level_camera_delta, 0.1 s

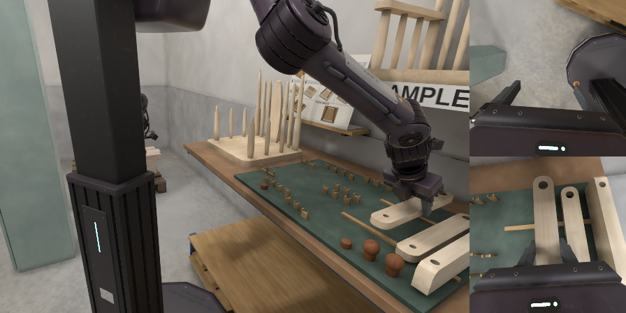R 468 320 592, 48 84 27, 48 0 -88, 45. L -394 404 954, -21 97 9, 71 22 -66, 110. Base. Camera 1162, 1 32 95, 100 -3 0

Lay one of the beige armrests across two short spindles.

R500474520503502495490 L500500500 B500500500
